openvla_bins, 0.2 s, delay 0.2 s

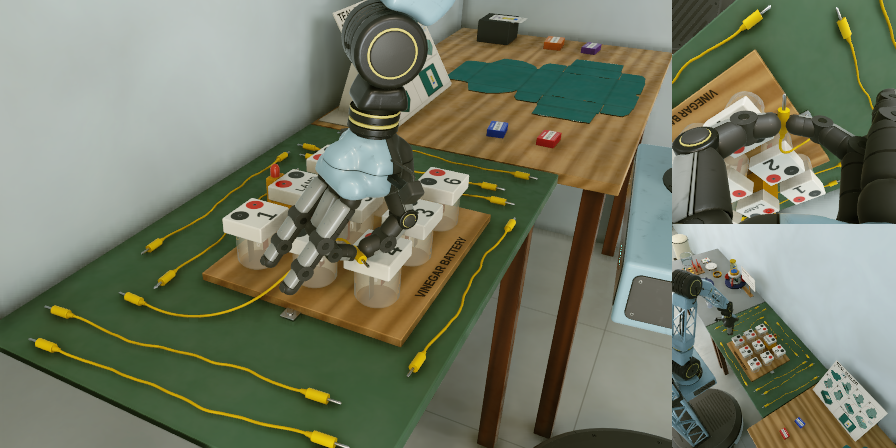R 27 40 872, -9 86 50, -89 16 -43, 4, tips 0 -16 157, 30 107 171, 0 12 160, -30 108 170. Base. Camera 598, 0 -87 -50

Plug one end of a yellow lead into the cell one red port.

122 108 150 144 159 152 0 128 128 128 128 128 128 128 128 128 128 128 128 128 128 128
